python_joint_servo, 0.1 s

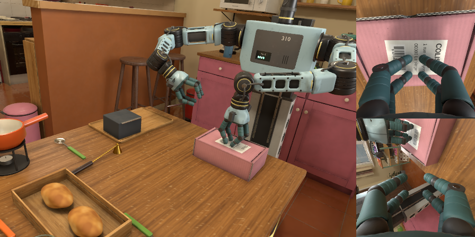R joints 67 68 -81 96 -44 76 -90, 411 -197 189, -25 77 -58, 12 -57 -81, 28, tips 19 -22 131, 19 23 131, -19 22 131, -19 -22 131. L joints 78 14 -95 81 79 -81 -30, 475 6 93, 0 0 -100, 14 99 0, 11, tips 19 14 131, 19 -14 131, -19 -14 132, -19 13 132. Torso joints 692. Base. Camera 1305 266 521, -79 -47 -39, -55 83 10
right.servo_j([1.167, 1.191, -1.409, 1.672, -0.769, 1.319, -1.573])
right.gripper.move(0.028)
right.move_thumb(0.019, -0.022, 0.131)
right.move_index(0.019, 0.023, 0.131)
right.move_middle(-0.019, 0.022, 0.131)
right.move_ring(-0.019, -0.022, 0.131)
left.servo_j([1.356, 0.243, -1.653, 1.410, 1.384, -1.407, -0.520])
left.gripper.move(0.011)
left.move_thumb(0.019, 0.014, 0.131)
left.move_index(0.019, -0.014, 0.131)
left.move_middle(-0.019, -0.014, 0.132)
left.move_ring(-0.019, 0.013, 0.132)
torso.move(0.692)
base.move(0.000, 0.000, 0.000)

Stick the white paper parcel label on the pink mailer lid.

right.servo_j([1.166, 1.184, -1.410, 1.662, -0.769, 1.322, -1.575])
right.move_index(0.019, 0.022, 0.131)
left.servo_j([1.336, 0.229, -1.661, 1.374, 1.370, -1.386, -0.537])
left.move_thumb(0.019, 0.013, 0.131)
left.move_middle(-0.019, -0.014, 0.131)
left.move_ring(-0.019, 0.014, 0.132)
